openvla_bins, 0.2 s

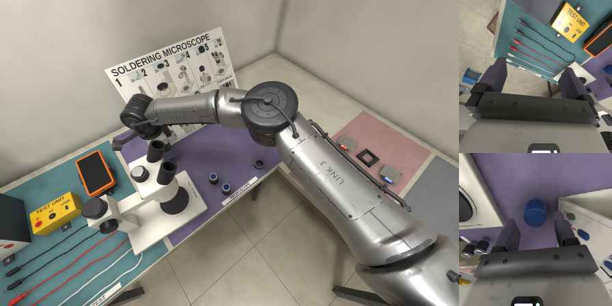R -228 -10 605, 0 53 85, -62 -67 42, 62. L -543 159 283, 0 53 85, 52 -73 45, 94. Base. Camera 578, 0 -52 -85

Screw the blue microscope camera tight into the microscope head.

128 129 130 128 128 128 169 128 128 128 128 128 128 255 128 128 128
